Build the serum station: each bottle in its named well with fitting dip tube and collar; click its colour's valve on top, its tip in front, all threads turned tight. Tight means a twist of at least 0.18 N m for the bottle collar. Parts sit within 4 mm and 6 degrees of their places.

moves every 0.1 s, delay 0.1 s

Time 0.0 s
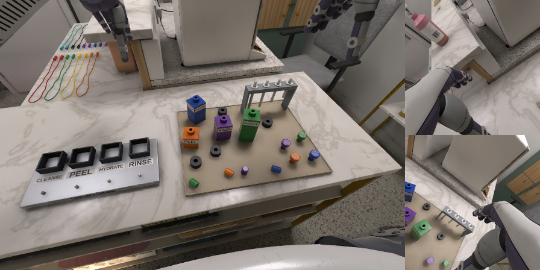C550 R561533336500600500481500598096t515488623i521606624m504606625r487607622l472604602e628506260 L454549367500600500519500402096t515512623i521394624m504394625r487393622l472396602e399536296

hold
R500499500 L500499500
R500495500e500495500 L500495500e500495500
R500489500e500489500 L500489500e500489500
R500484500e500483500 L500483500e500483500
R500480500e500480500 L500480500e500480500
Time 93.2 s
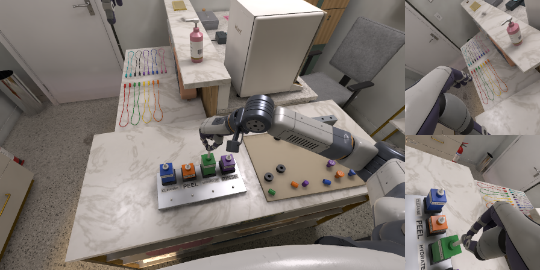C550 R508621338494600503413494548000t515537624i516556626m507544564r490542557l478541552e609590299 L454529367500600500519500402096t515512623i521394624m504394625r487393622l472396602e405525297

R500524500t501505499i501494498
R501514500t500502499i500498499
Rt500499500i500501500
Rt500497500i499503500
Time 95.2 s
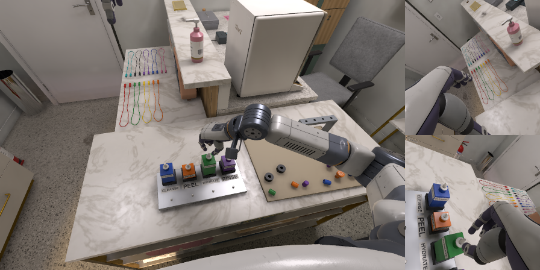C550 R508626338494600503413493548009t515530624i515563626m506544574r490540566l478539560e609591298 L454529367500600500519500402096t515512623i521394624m504394625r487393622l472396602e405525296

hold
R500500500
hold
Rt500496501i500506501m500500504
Rt499483502i501520502m499502520
Rt500469501i503531501m498523542
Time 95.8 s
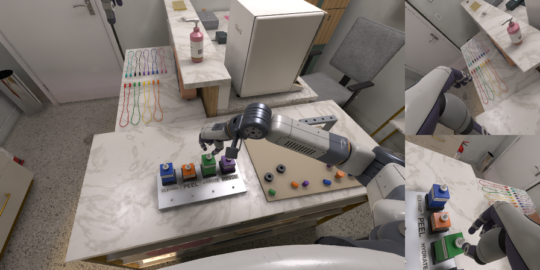C550 R508625338494600503413494548012t515528625i515567626m506543577r490540566l478539560e609591298 L454529367500600500519500402096t515512623i521394624m504394625r487393622l472396602e405525296

Rt500464498i507534498m497555545
Rt501474496i506523496m501554528
Ri505512497m502540508
Ri503504499m502517500
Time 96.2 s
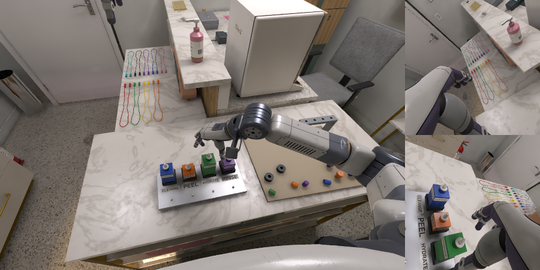C550 R508626338494600503413494548094t515491624i522603625m505595626r490540566l478539560e609591298 L454529367500600500519500402096t515512623i521394624m504394625r487393622l472396602e405525296

hold
Rt500499500
R501498501t500510502i500495501m500494500
R506489504t500518502i500488501m500489500
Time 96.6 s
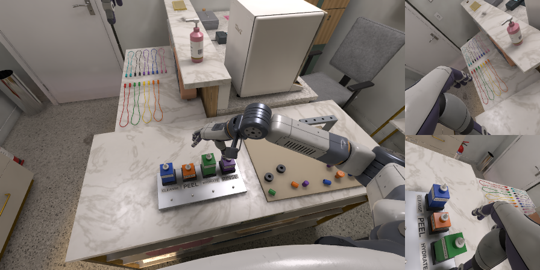C550 R508626338494600503413494548096t515488623i524606624m506606626r490540566l478539560e609591298 L454529367500600500519500402096t515512623i521394624m504394625r487393622l472396602e405525296

R514482508500499500500i500487501m500489500
R528490516500498500500t500511500i500489500m500489500
R540504522499498499500t500511500i500489500m500489500
R546513525499497499500t499506500i500489500m500488500
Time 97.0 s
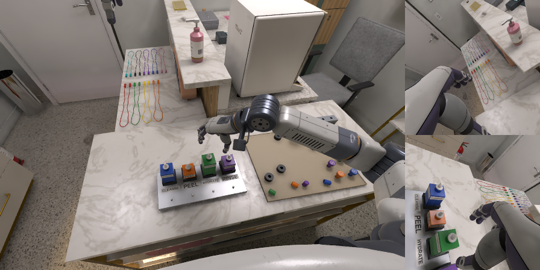C550 R516621343495600503412494547069t515507625i524590626m506591626r490540566l478539560e616585295 L454529367500600500519500402096t515512623i521394624m504394625r487393622l472396602e405525296

R547514526499497499500t500505500i500489500m500488500
R546514526500497499500t500503500i500496500m500495500
R545514525500498499500i500496500m500495500
R545514525500498499500t500503500
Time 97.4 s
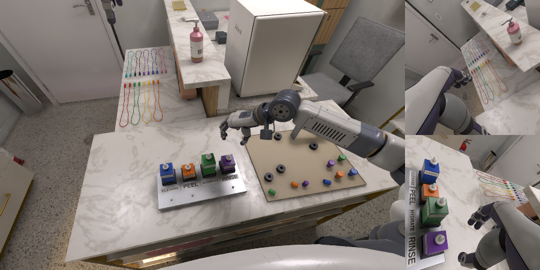C550 R535627353496600502410495543051t515514625i524579626m506580626r490540566l478539560e622579290 L454529367500600500519500402096t515512623i521394624m504394625r487393622l472396602e405525296

R546514525500497499500t500501499m500498499
R546514525500497499500t500506499i500496499m500496499r500500498l501501498
R546515525500497498500t500501500i500500499m501500500r500500501l501500500
R546515525500497498500i500501500r500500501
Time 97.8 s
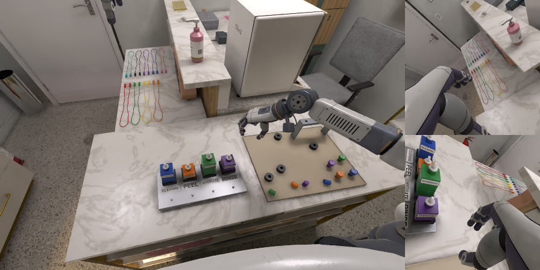C550 R554633363497600501408497540043t515518624i524575625m506576625r490540565l479539559e624578288 L454529367500600500519500402096t515512623i521394624m504394625r487393622l472396602e405525296

R545514526500497499500
R545514525500497499500m500501500e493502509
R545514525500497498500
R546515525500498498500
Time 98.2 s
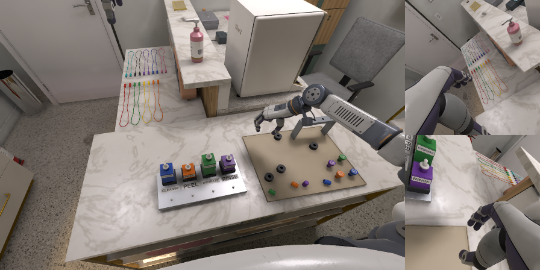C550 R571638372498600500407498536046t515517625i524577625m507577625r490540566l479539560e622580290 L454529367500600500519500402096t515512623i521394624m504394625r487393622l472396602e405525296

R544517524499498499500
R538525521500498499500
R529533517500498499500
R516535509
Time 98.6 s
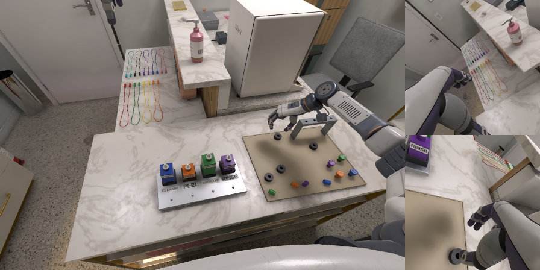C550 R590648382499600500406499533046t515517625i524577625m507577625r490540566l479539560e612584300 L454529367500600500519500402096t515512623i521394624m504394625r487393622l472396602e405525296

R506528503
R501517500
hold
hold
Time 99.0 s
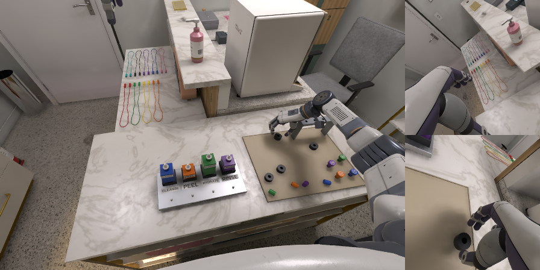C550 R593657384499600500405500532046t515517625i524577625m507577625r490540566l479539560e607587303 L454529367500600500519500402096t515512623i521394624m504394625r487393622l472396602e405525296

hold
R501507500500500499500
R501513500t500505500i500495500m500495500
R500515500
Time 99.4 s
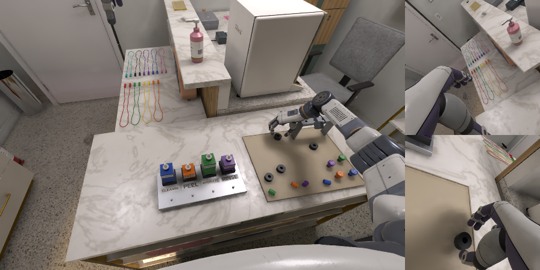C550 R593658384500600500405500532046t515517625i524577625m507577625r490540566l479539560e607587303 L454529367500600500519500402096t515512623i521394624m504394625r487393622l472396602e405525296

R500513501t500505500i500495500m500495500
R500508501t500505500i500495500m500495500
R500503500t500504500i500495500m500495500
Rt500505500i500494500m500495500
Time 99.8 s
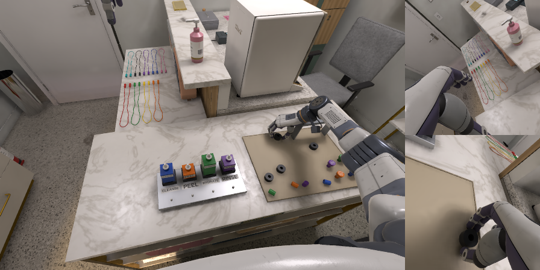C550 R593663384500600500405500532033t515523625i524570626m506570625r490540566l479539560e604589305 L454529367500600500519500402096t515512623i521394624m504394625r487393622l472396602e405525296

Rt500505500i500494500m500495500
Rt500502500i500499500m500499500
Rt500509498i499497499m500497499r500500499l500500499
Rt501515496i499494498m499494497r500500497l500500497
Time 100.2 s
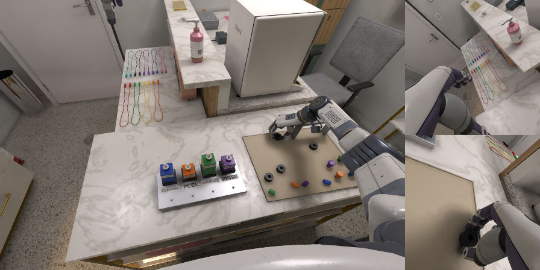C550 R593663384500600500405500532029t515524625i524568626m507568626r490540566l479539560e604589305 L454529367500600500519500402096t515512623i521394624m504394625r487393622l472396602e405525296

Rt502519495i499491498m499492497
R500498500t502517495i499491497r500500497l501500497
R497486499500499500500t502518495i499489497m500490497r500500497l501501497
R492473496500496500500
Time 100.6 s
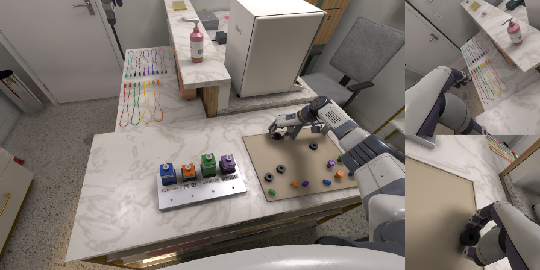C550 R593663384500600500405501532026t515526624i524567625m506568625r491540563l479539556e605588304 L454529367500600500519500402096t515512623i521394624m504394625r487393622l472396602e405525296

R480468489500490500500r499500497l500500498e521489488
R468471482500485500500r499500497l500500498e518490489
R460475478500482500500e512494493
R458477477500481500500e507495496
